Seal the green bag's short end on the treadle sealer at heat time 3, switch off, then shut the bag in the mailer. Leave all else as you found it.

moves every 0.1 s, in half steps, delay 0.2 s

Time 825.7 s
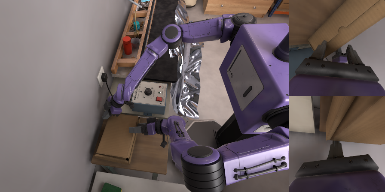C556 R440708352444581480533500406000e527626413 L481701334416552517448434446068e529609269

L511540506
L508546503499500487500
L503548501
L500534500
L500520500
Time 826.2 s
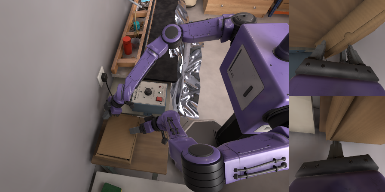C556 R441708352444581480534500406000e527626413 L483707335428568513438443446068e529609269

L500510500501500497500
hold
L500504500
hold
hold
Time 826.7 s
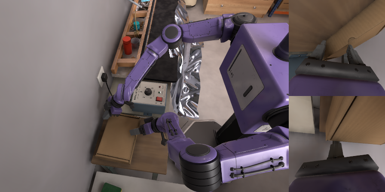C556 R441708352444581480534500406000e527626413 L483711335429569513437444446068e529612270

R497478503 L505478490
R494452507500502500500 L510452481499500498512
R495424515500504500500 L518426469e518440457
R507406523500504500500 L529412463500500500500e526430445
R525398537500506500500 L549406455e536426437
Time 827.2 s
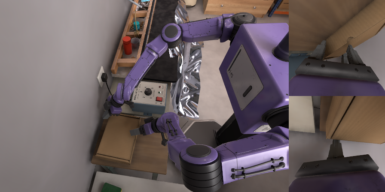C556 R440705353444581481533500406000e526622415 L483707333429570513436445446068e530607267

R545394549500506500540 L563404448e547422426
R561394558499508498540 L578404442
R574396564499508498540e534418600 L581408443
R586404563501510497526e542428599 L563432459
R599416563501510497500
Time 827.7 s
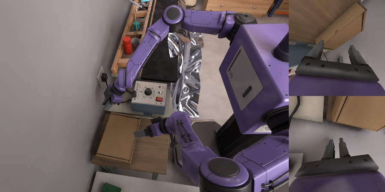C556 R446685361444581483529500404043e529607431 L494689323429570513436445446080e538592253

R609432561502512495500 L515484490
R617446560502512493500
R625454557502514493500e560458578
R623460553502514493500e560468571
R592472538
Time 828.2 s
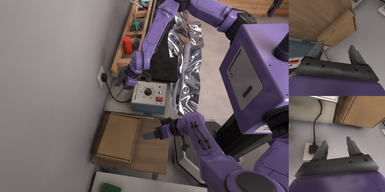C556 R464671372444582487523500403060e537597445 L500682319429570513436445446080e542588249

R554486522502506495500
hold
hold
R503500501
hold
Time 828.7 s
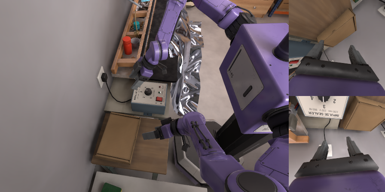C556 R480666378446584490517500401060e545593455 L500682319429569513436445446080e542588250

hold
hold
hold
hold
hold
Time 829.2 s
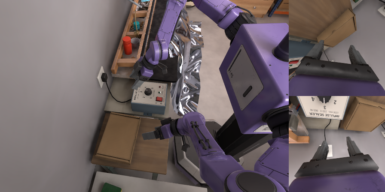C556 R481666378446584491517500401060e545592455 L500682319429570513436445446080e542588250

hold
hold
hold
hold
hold
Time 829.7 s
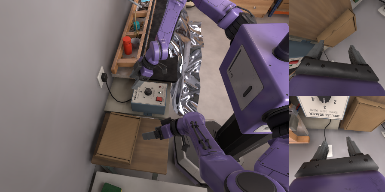C556 R480666378446584491517500401060e545592455 L500682319429570513436445446080e542588250

hold
hold
hold
hold
hold
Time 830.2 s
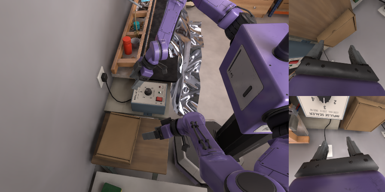C556 R480666378446584491517500401060e545592455 L500682319429570513436445446080e542588250

done
